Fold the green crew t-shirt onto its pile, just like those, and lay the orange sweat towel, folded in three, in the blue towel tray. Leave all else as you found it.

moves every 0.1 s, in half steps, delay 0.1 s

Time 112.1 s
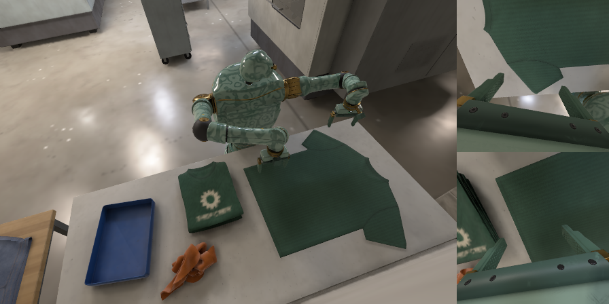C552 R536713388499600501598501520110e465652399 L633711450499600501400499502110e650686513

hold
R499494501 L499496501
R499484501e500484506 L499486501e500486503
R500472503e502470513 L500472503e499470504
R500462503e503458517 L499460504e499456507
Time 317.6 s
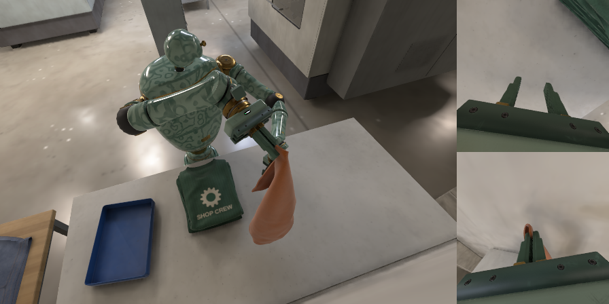C552 R522598322559531426422500437003e422605369 L539721380506600494438509578046e545671456

B504531486
B505538483
B506543480
B506549478
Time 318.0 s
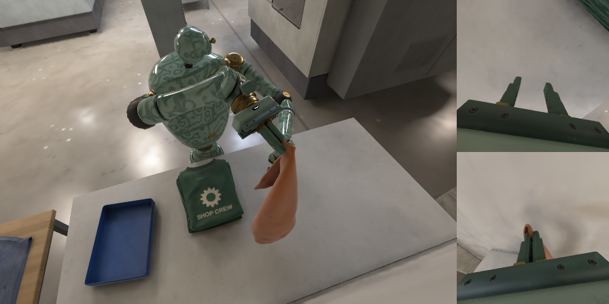C552 R527598325557531424420500441003e429605376 L546721382505600493441509580046e555670458

B507554476
B508559473
B509562472
B509565471
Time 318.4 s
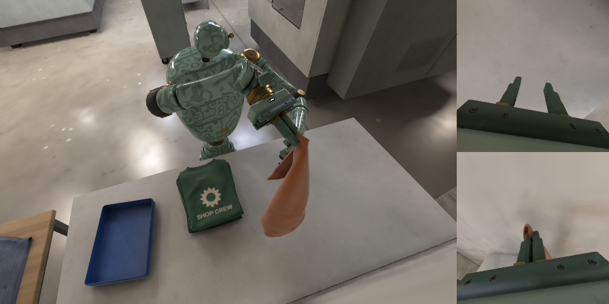C552 R536597330551531420416500446003e441605388 L559721386505600493447509584046e574670460

B509566470
B509566470
B509565470
B509564471
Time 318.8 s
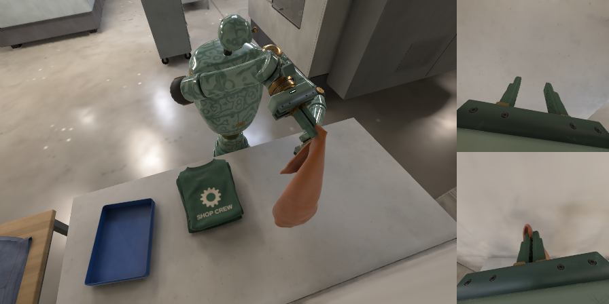C552 R547597336544531416411500454003e458605402 L575721389504600493455509589046e596670462

B509562472
B508559473
B507554476
B507549478
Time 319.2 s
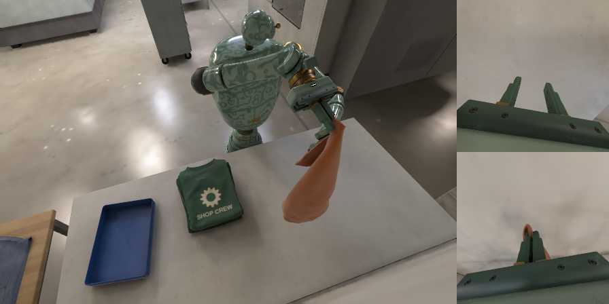C552 R559598340536531412408500462003e475605413 L591721391503600492462508592046e618670461

B506543480
B505537483
B504530487
B503522490
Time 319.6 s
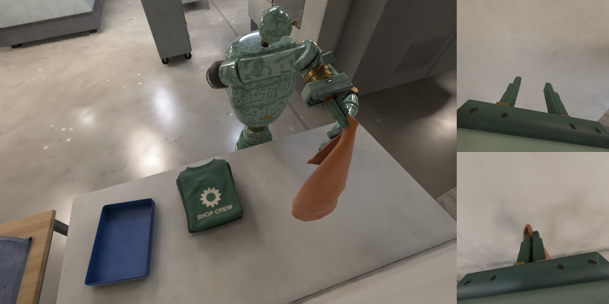C552 R567598342531531410405500467003e488605420 L602721391503600492468508594046e633671460

R496498501 B502515493
hold
hold
hold
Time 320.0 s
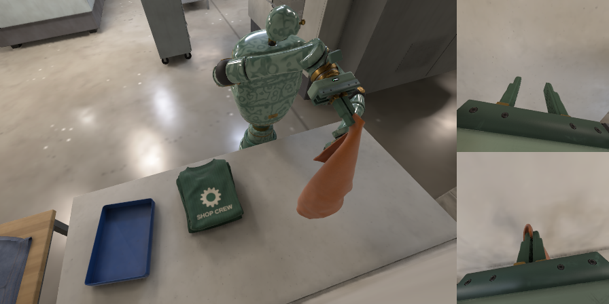C552 R570598343529531409405500469003e492605423 L606721391503600492470508595046e639671459

hold
hold
hold
hold
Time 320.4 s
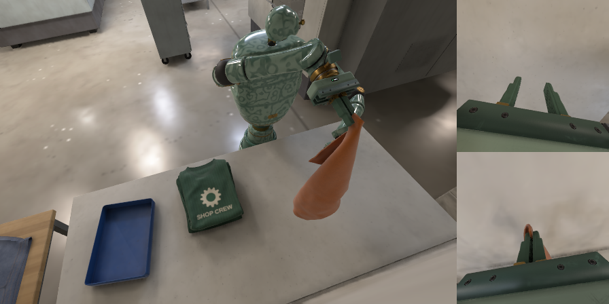C552 R569597343529531409405500469003e492605422 L606721391503600492470508595046e638671459

hold
hold
hold
hold
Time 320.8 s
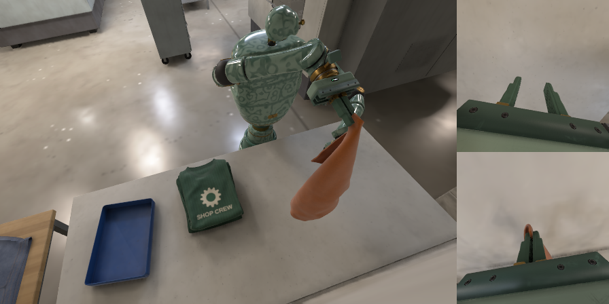C552 R569597343529531409405500469003e492605422 L606721391503600492470508595046e638671459

hold
hold
hold
hold
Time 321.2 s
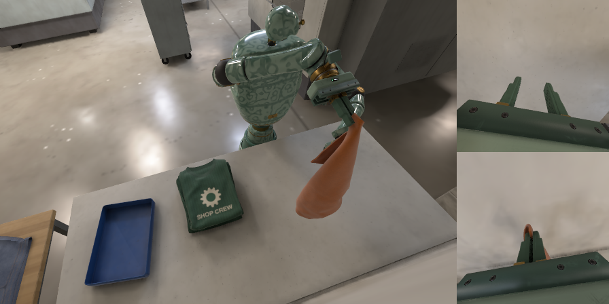C552 R569598343529531409405500469003e492605422 L606721391503600492470508595046e638671459

hold
hold
hold
hold
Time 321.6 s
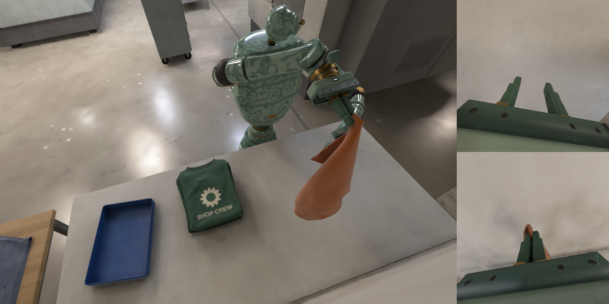C552 R569598343529531409405500469003e492605422 L606721391503600492470508595046e638671459

hold
hold
hold
hold
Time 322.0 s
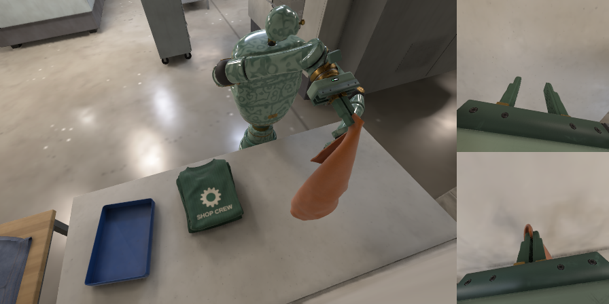C552 R569598343529531409405500469003e492605422 L606721391503600492470508595046e638671459

hold
hold
hold
hold
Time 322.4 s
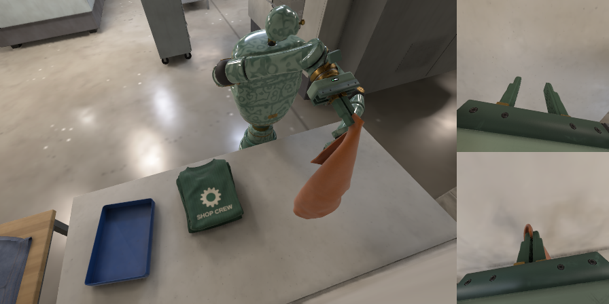C552 R569598343529531409405500469003e492605422 L606721391503600492470508595046e638671459

hold
hold
hold
hold
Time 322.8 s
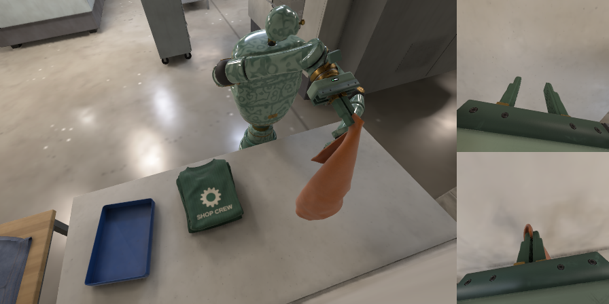C552 R569598343529531409405500469003e492605422 L606721391503600492470508595046e638671459

hold
hold
hold
hold
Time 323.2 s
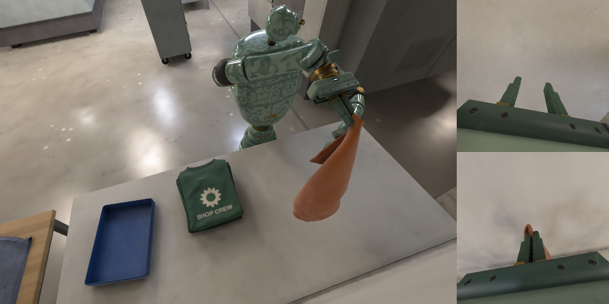C552 R569597343529531409405500469003e492605422 L606721391503600492470508595046e638671459

hold
hold
hold
hold
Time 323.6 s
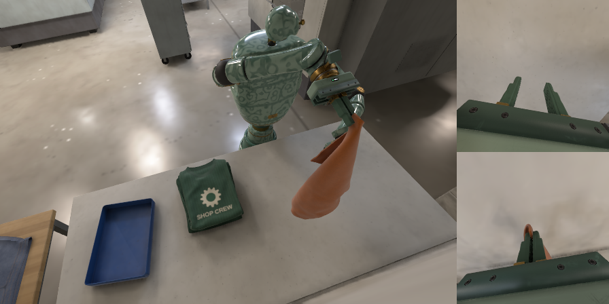C552 R569597343529531409405500469003e492605422 L606721391503600492470508595046e638671459

hold
L499498501499498501500
R500508506 L493490504492492506500
R500516508 L489480506482484510500
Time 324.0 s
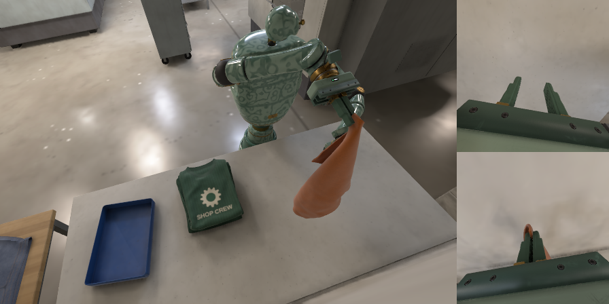C552 R569598343529531409405500469003e492605422 L605721391503600492469509595046e639671459

R501520510 L487476507476480513500
R503520508 L487476507476480513500
R503520508 L487478507477482514500
R501520507500502500500 L486478506477482514500
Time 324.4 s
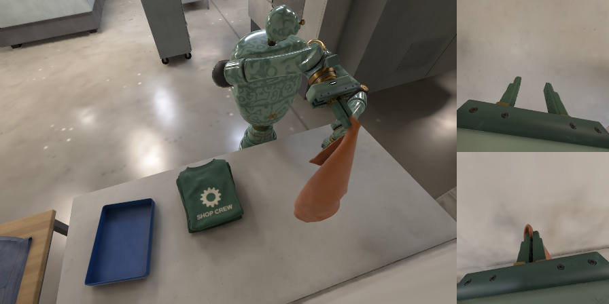C552 R570602344529531409405500469003e490606422 L603717392497597476456520588046e646672465

R500520508 L486476506477480514500
R501520510 L487476507476480513500
R501520510 L487476507476480513500
R503520508 L487476507477480514500
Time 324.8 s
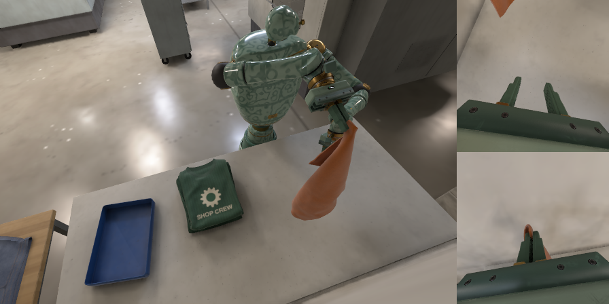C552 R570606346528531409405500470003e489607421 L600712393492591459442529576046e651675470

R503520508 L489474506477482514500
R501520510 L490476507476482513500
R500520508500502500500 L489474509476480513500
R500520508 L487474507476480516500
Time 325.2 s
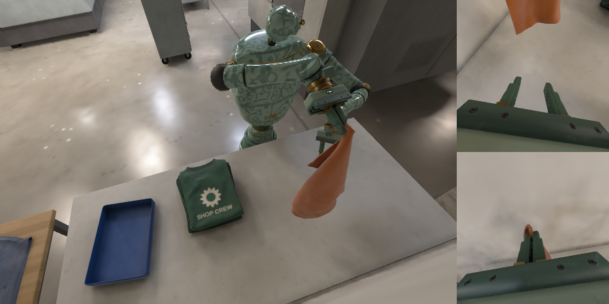C552 R571611348529531409405500470003e488609420 L598707394490581443429534561046e654678475

R501520507 L483478503476484519500
R501520507 L479482502475490520500
R501520507 L477482500476492521500
R503520508 L475480500475490523500
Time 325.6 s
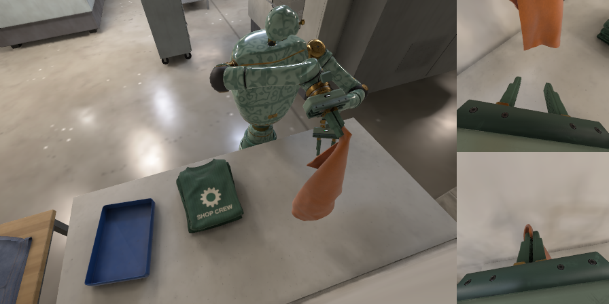C552 R571616349528531409404500471003e487610419 L594702395488568428418533546046e655683479

R503520508 L475480500475490523500
R501520507 L476480502475490523500
R501520507 L477482500475490523500
R501520507 L477480500473490524500
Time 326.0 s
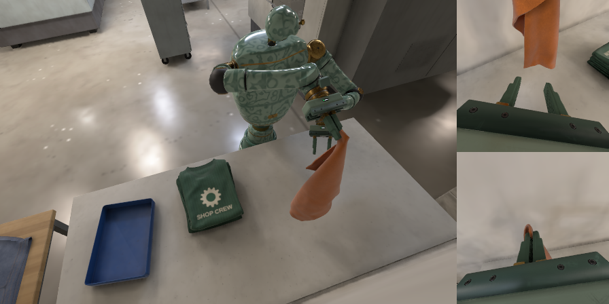C552 R571620350528531409404500471003e487611419 L589698395483552416410526534046e653691484

R503520506e500500500 L476478502473492524500
R503520506e499494504 L477480503475492523500
R503520508e499494504 L480480503475490523500
R503520508e500496503 L477480503475490523500
